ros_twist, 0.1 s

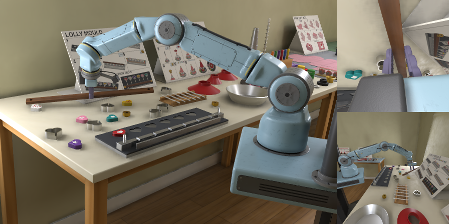R 768 -168 833, 12 -28 -95, 45 -84 30, 23. Base. Camera 145 1149 1303, 22 -91 -34, -96 -26 7

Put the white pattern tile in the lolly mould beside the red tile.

twist: {linear: {x: 0.003, y: 0.004, z: -0.024}, angular: {x: -0.07, y: -0.02, z: 0.01}}
gripper: {position: 0.000}
cmd_vel: {linear: {x: 0.000, y: 0.000}, angular: {z: 0.00}}
